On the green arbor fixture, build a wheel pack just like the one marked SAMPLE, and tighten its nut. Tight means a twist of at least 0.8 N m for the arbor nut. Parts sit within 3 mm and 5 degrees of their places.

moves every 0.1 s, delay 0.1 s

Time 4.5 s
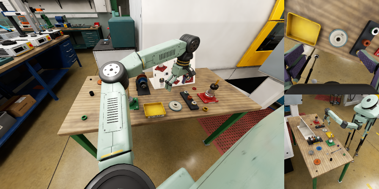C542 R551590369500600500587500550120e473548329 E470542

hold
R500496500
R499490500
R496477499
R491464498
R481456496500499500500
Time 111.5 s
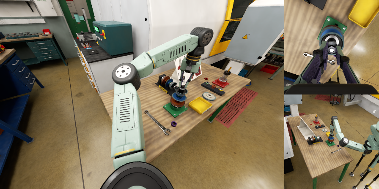C541 R561581368500600500581500441018e484550332 E493541

hold
hold
R500500500500500500500
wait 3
R499500499500498500511
R499500499500494500500
R499500499500475501500
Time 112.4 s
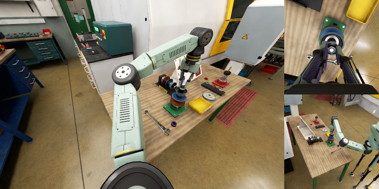C540 R561581368500600500580500440020e484550332 E493541

R500500500500455500500
R501500500500444500500
R500500500500442500500
R500500500500441500500
R500500500500442499500
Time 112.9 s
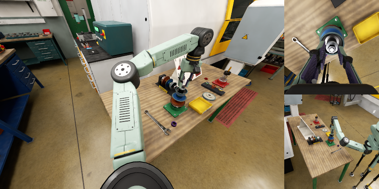C540 R561581368499600500598501519029e483545330 E493541

R500500500500441499500
R500500500500441500500
R500500500500442500500
R500499500500442500500
R499500500500442500500e500493497
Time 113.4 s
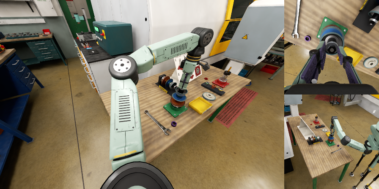C540 R561581368500600500524500597029e483540327 E493541

R500500500500441500500e499498499
R500501500501442500500
R500500500501443500500e500500500
R500499500500442500500
R500500500500441499500e500503501
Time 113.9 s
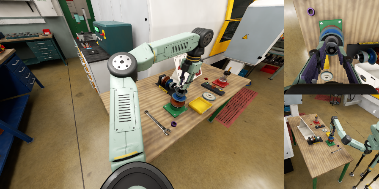C540 R561581368499600500436499577029e483538327 E493541

R500500500500442500500e499502501
R500500500500442500500e499502501
R500500500500441500500e500502501
R500500500500445500500
R500500500500464500500
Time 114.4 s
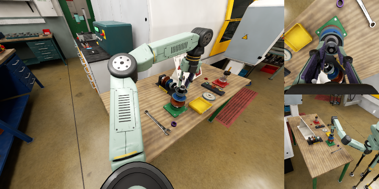C540 R561581368500600500401500484029e483539327 E493541

R500499500500483500483
R500500500500497500500
R500501500500505500500
R500501500500525500500
R499500499500546500500
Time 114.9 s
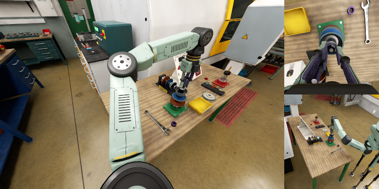C540 R561581368500600500406500466019e483538327 E493541

R499500499500558500500
R500500499500560500493
R500500499500559500500
R500500500500559500500
R500500500500560501500
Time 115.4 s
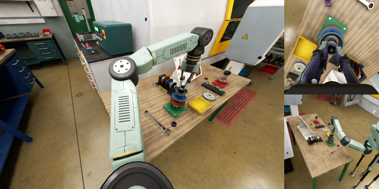C540 R561581368500600500421500561018e483545330 E493541

R500500499500558500500
R500500499500558500500
R500500499500558500500e500505502
R500500499500559500500e500500500
R500500499500560501500
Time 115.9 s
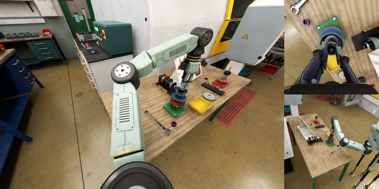C540 R561581368500600500523500597018e483548331 E493541

R500500499500559501500
R500500499500558500500e500498500
R500500499499558500500
R500500499500559501500
R500500499500560501500e500498499
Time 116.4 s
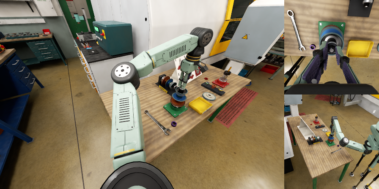C540 R561581368500600501596500529018e484549332 E493541

R500500499499559501500e499494497
R500500499499559501500
R499500499500556501500
R499500499500535500500
R499500499500514500500
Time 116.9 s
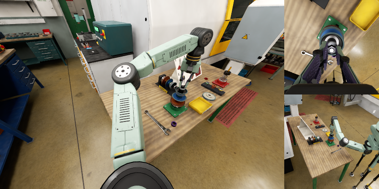C541 R561581368500600501581500441018e484550332 E493541

hold
hold
R500500500500500500500
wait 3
R499500499500498500511
R499500499500493500500
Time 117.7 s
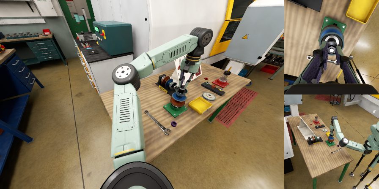C540 R561581368500600501579500439018e484550332 E493541

R499500499499475500500
R500500500500455500500
R500500500500445500500
R501500500500443500500
R500500500500442500500
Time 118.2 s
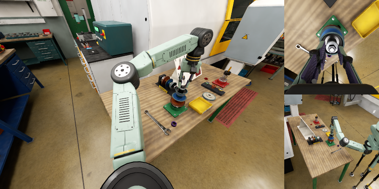C540 R561581368500600501600500498029e483546330 E493541

R500500500500441500500
R500500500500441500500
R500499500500442499500
R500500500500441499500
R499500500500441500500
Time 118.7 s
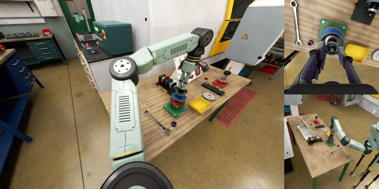C540 R561581368500600500552500585029e483541328 E493541

R500500500500442500500e500493497
R500500500500441500500e500498499
R500500500500442500500e500499499
R500500500500442500500e500502501
R501499500501441500500
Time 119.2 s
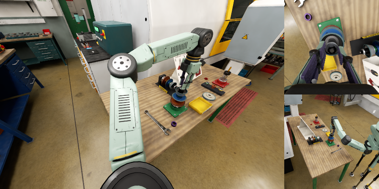C540 R561581368500600500445500583029e483539327 E493541

R500500500501441500500e499503501
R500500500500441500500
R500500500500442499500e500498499
R500500500500441500500e500501501
R500500500500446500500
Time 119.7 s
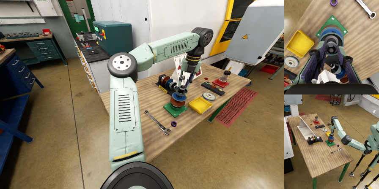C540 R561581368500600500400500504029e483539327 E493541

R500500500500464500500
R500500500500484500483
R500500500500497500500
R500500500500505500500
R500500500500525500500
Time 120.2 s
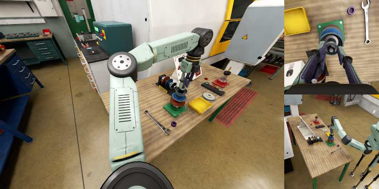C540 R561581368500600500407500464020e483538326 E493541

R499500500500545500500
R499500500500556500500
R500500500500559500493
R500500500500560500500
R500500500500558500500
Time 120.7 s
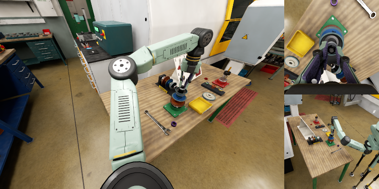C540 R561582368500600500410500544018e483544329 E493541

R500500500500558500500
R500500500500559500500
R500499500500559501500
R500499499500560501500
R500499499500559500500e501500500
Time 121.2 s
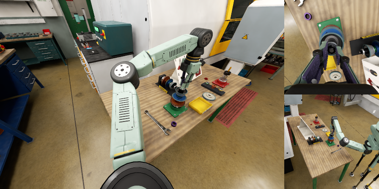C541 R561582368500600501504500600018e484549331 E493541

R500499499500558500500
R500499499500559500500
R500499499500559500500e500498500
R500499499500559501500
R500499499500560501500e501500500
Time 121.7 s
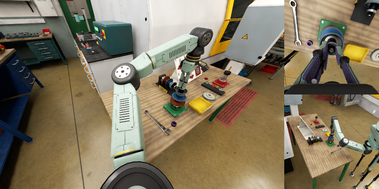C541 R561581368500600501582499557018e483549331 E493541

R500499499499559501500e502503501
R500500499500491500500e500500500
hold
hold
hold
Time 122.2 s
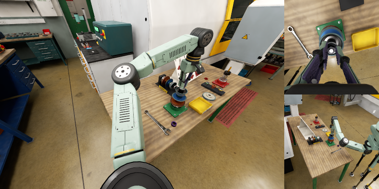C540 R561581368500600502593499536018e484549331 E493541

R500500499
R500500499499499500517
hold
R500499499
hold
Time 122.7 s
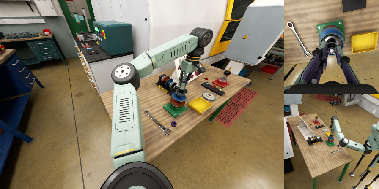C540 R561581368500600501593500537029e484549331 E493541

R500498500500499500500
R500492500500496500500
R500486500500491500515
R500486500500479500500
R500490500500467501500
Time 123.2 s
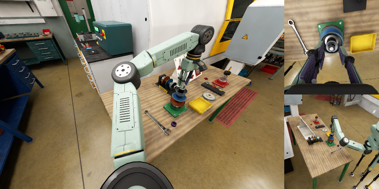C540 R561577368500600501589500545039e485546331 E493541

R500492500500460501500
R500492500500459500500
R499493501500460500500
R498494500500463500500
R496493496500468500500
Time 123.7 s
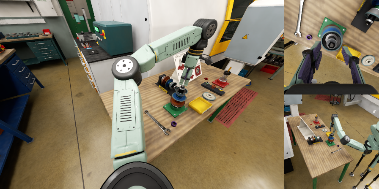C540 R561573368499600500540500592050e486541328 E493541

R490493492500471500500
R483499487500469500500
R477506483500463500500
R474512481500459500500
R474515481500459500500e466500490
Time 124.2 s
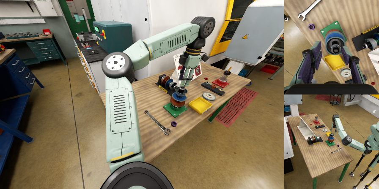C540 R552574361499600500473499596050e474536324 E493541

R475518480500459500500e467507492
R475520481500459500500e467506490
R475521481499458500500e469510491
R475522481499458500500e470511491
R476526482499459500500e470508487
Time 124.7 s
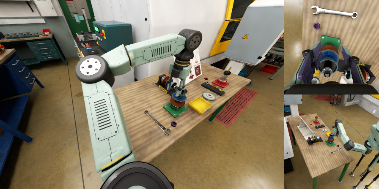C540 R539584351499600500415499553050e457540319 E493541

R476528482500458500500e471513489
R477531482500458500500e472515489
R478533483500458500500
R479539484499458500500e475515488
R481542485499458500500e477521491
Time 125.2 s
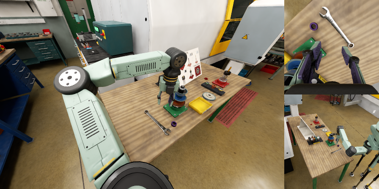C540 R529599343499600500401499490050e443546312 E493541

R485548488499460500500e482520494
R488550491500464500500
R494542495500476500500
R497530498500488500500
R500514500500496500500
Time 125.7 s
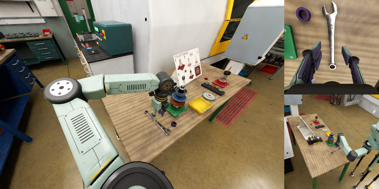C540 R523622339500600499422500437050e437553311 E493541

hold
hold
R500500500
R500501500500500500480
R499507502501501500500
R498512503
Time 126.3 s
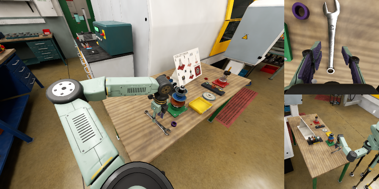C540 R522625339500600500423500436046e437554311 E493541

R498516503
R499517502500501499500
R500514501
R500509500500500500480
R500505500
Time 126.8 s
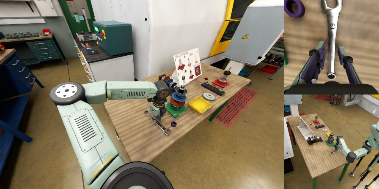C540 R522632340501600500422500437030e437558312 E493541

hold
R500501500
hold
hold
R500499500
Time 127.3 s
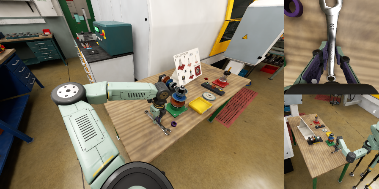C540 R522633340500600500422500437019e437558312 E493541

R500490500
R500479500
R499467501
R500459501500499500500
R500452505500496500500e503481494
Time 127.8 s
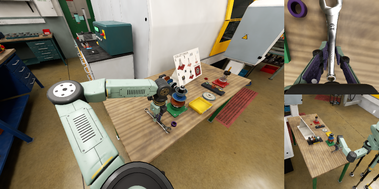C540 R522623340500600500423501437018e437552309 E493541

R501449509500492500500e505483497
R503449517500490500500e508494505
R504451523500489500500e513494509
R504456530499488500500
R505459535500487500500
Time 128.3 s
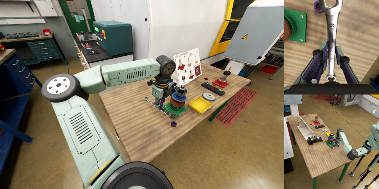C541 R523596349501600500435500424018e442546311 E493541

R507463539500486500500
R507468543501485501500
R507475546500484501500
R507483545501485500500
R505495534501489500500
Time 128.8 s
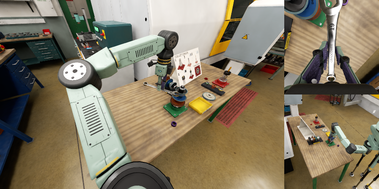C540 R527580371500600499457499410018e457539318 E493541

R503504522501492500500
R501506511
hold
hold
hold
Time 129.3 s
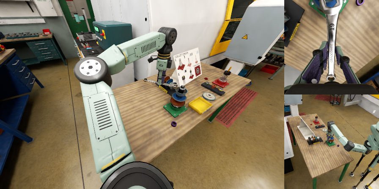C540 R527582377500600500464500407018e460539320 E493541

R508499499
R515499498
R516499498
R512500499501500500500
R510499499
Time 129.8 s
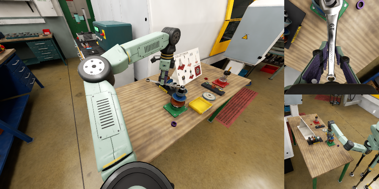C540 R532582377500600500464500407018e464539321 E493541

R510499499
R512499498
R510500499
R508500502500504500500
R505499505500508500500
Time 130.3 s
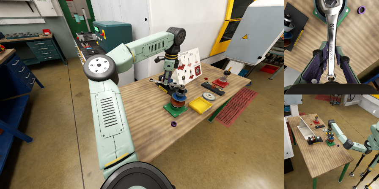C540 R538582376500600501464501407018e467539323 E493541

R503499507500510500500
R504499508500511500500
R504499508500511500500
R504499508500511500500
R505499508501511500500
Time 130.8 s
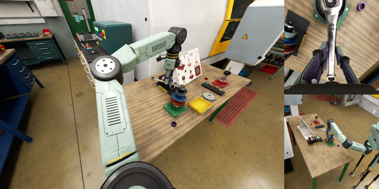C540 R539582380500600500450500413018e471540325 E493541

R505499507501511499500
hold
R502499503
hold
hold
R500499499501500500500
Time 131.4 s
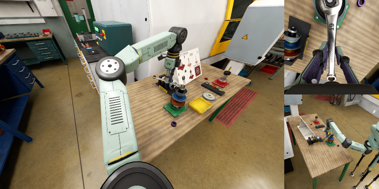C540 R540582382500600500442500418018e473541326 E493541

R498499497501497500500e495502499
R492499499
R486500502500498499500
R480499506
R478499505
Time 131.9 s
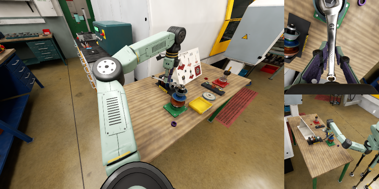C540 R537582382501600501445501416018e469542325 E493541

R480498497500502501500
R485498485500503501500
R489499468500505500500
R490501454499507500500
R490507447499509500500
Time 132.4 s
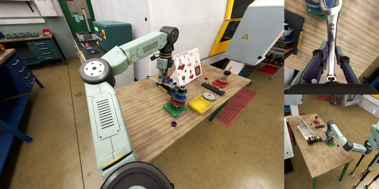C540 R528582371500600501439501420018e457540318 E493541

R490513448499509500500
R491523450499508500500
R491530455499507500500
R493538462498507500500e476520492
R494544469498507500500
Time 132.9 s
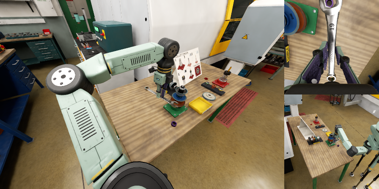C540 R523592350500600502430501429018e441545310 E493541

R496550476499506500500
R497552483500505500500
R499552489500504500500
R499552494500504500500
R500545498e496524505
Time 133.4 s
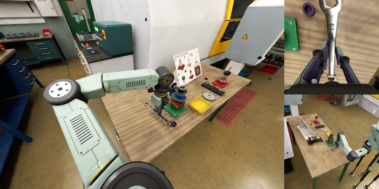C540 R522618340500600501423500436018e436556311 E493541

R500536500500501499500
R500522500
R500514499
R500506500
hold
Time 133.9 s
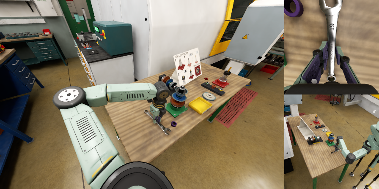C540 R522633340500600501422501437018e436563312 E493541

hold
hold
R500499500500500500515
hold
hold
R500498500500500500537
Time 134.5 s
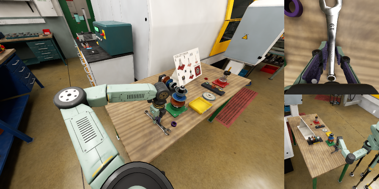C540 R522633340500600500422501437027e436563312 E493541

R500489500
R500477500
R500462500
R500452500
R500446500
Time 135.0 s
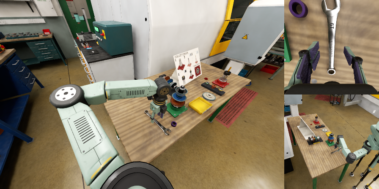C540 R522621340501600501422501437060e436556310 E493541

R500449500e504479495
R500460500e504485497
R500472500
R500486500
hold
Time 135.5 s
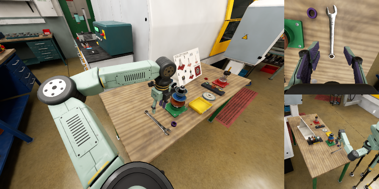C540 R522600340501600501422501437060e437548308 E493541

hold
hold
hold
hold
hold
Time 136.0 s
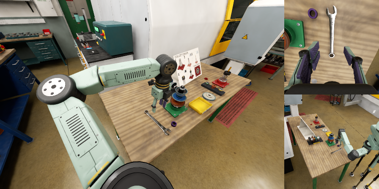C540 R522600340501600500422501437060e437548308 E493541

hold
hold
hold
